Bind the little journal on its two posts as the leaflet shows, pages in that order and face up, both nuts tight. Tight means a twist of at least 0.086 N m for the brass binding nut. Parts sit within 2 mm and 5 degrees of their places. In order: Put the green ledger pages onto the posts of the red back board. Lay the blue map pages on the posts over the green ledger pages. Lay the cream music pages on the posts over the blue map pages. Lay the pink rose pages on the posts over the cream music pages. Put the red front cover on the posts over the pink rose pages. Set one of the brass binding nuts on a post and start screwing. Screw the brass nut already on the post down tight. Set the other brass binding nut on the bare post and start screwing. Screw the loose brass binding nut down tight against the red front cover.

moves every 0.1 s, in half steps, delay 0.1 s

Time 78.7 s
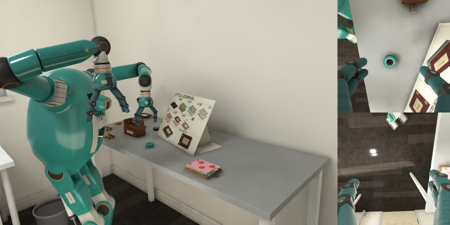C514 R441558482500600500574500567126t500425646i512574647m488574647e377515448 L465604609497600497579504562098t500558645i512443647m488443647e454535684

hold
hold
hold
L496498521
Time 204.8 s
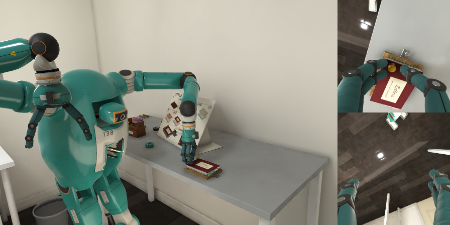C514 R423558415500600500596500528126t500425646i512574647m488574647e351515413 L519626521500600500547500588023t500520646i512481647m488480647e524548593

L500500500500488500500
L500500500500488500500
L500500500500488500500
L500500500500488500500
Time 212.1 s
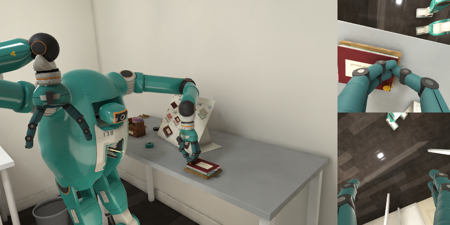C514 R423558415500600500596500528126t500425646i512574647m488574647e351515413 L518626521501600500422500562000t500508642i512497643m488488645e523556595

L500496500t500514501i500481501
L500486500i500491500m500493500
L500474500t500502500i500499500m500499500
L500458500
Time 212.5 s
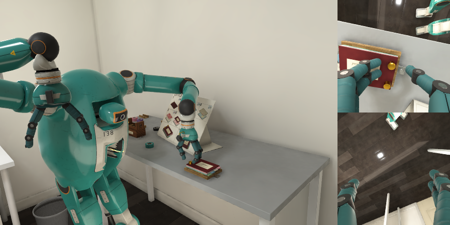C514 R423558415500600500596500528126t500425646i512574647m488574647e351515413 L518624521501600499423501563045t500531645i512468646m488469647e523555595

L498442501
L500426500
L500416500
L500418500
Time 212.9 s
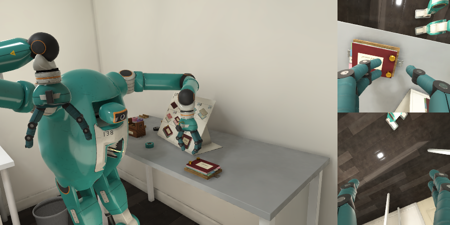C514 R423558415500600500596500528126t500425646i512574647m488574647e351515413 L518611521501600499423501563045t500532645i512470646m488470647e524549596

L501428502
L500444500
L502458499
L502478499
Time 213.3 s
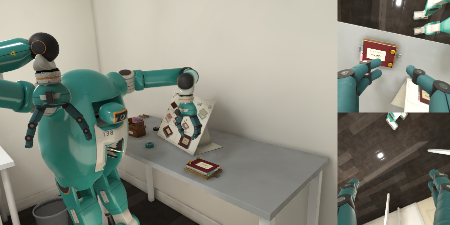C514 R423558415500600500596500528126t500425646i512574647m488574647e351515413 L517595522501600499423501564045t500532646i512470646m488470647e524541596

hold
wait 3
L500502500
L500504500
hold
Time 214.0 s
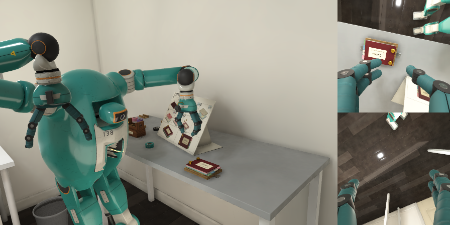C514 R423558415500600500596500528126t500425646i512574647m488574647e351515413 L518593521500600499423501563045t500532646i512470646m488470647e524539596

hold
hold
L500500500
hold
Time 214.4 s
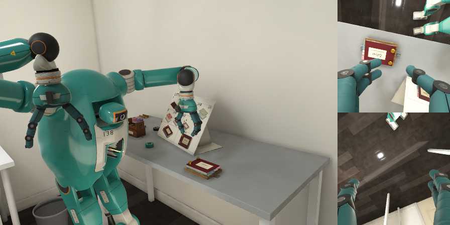C514 R423558415500600500596500528126t500425646i512574647m488574647e351515413 L518593521500600499423501563045t500532646i512470646m488470647e524540596

hold
hold
hold
hold
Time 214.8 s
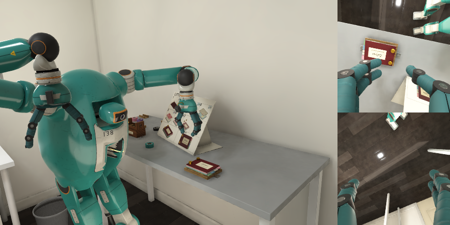C514 R423558415500600500596500528126t500425646i512574647m488574647e351515413 L518593521500600499423501563045t500532646i512470646m488470647e524540596

done
